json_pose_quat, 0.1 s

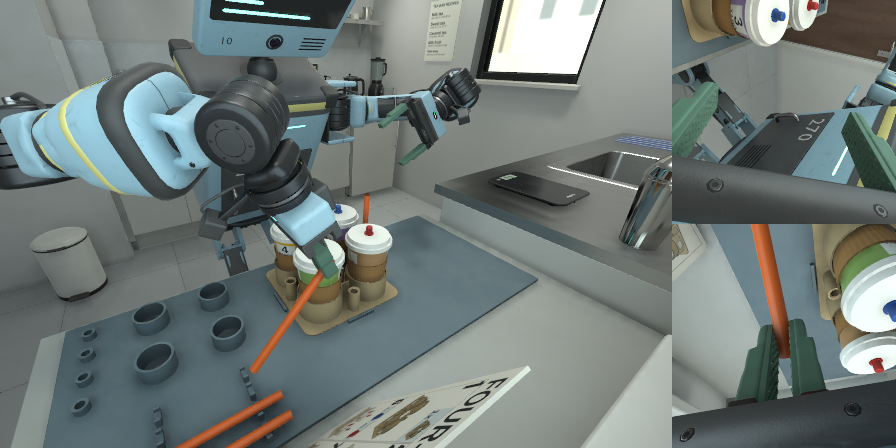R 604 -140 202, 3 39 -92, -100 5 -1, 10. L 381 206 277, -16 -83 -54, -23 -50 84, 97. Base. Camera 883 -322 446, -71 51 -48, 58 82 1
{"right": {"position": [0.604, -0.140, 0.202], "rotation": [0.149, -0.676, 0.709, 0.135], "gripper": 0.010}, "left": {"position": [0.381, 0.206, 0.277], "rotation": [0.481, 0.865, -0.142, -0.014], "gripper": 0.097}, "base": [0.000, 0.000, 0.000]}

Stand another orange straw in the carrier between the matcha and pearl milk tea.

{"right": {"position": [0.603, -0.118, 0.222], "rotation": [0.207, -0.662, 0.695, 0.192], "gripper": 0.000}, "left": {"position": [0.381, 0.206, 0.276], "rotation": [0.481, 0.865, -0.142, -0.015]}}
